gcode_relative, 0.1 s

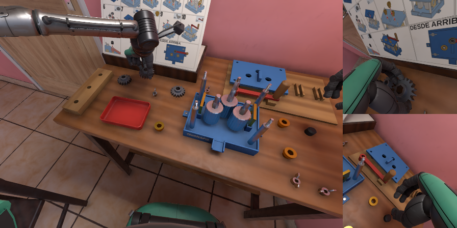R 416 -345 993, 0 0 -100, 100 4 0, 18, tips 15 30 124, 24 64 125, 6 63 125, -10 40 66, -21 39 60. L 593 160 899, 1 0 -100, -81 -59 -1, 44, tips 15 -15 125, 24 -74 125, 6 -74 126, -10 -41 58, -22 -41 53. Base. Head 6 46. Camera 141 9 1266, 58 8 -81, 11 -99 -2

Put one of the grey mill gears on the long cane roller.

T2 G91 G1 X-7.0 Y-14.8 Z15.5 A-0.1 B-0.1 C-3.9 S29.4
T2 M100 (ring) 0.1 -0.7 -1.4
T2 M100 (little) -0.4 -0.9 -1.7
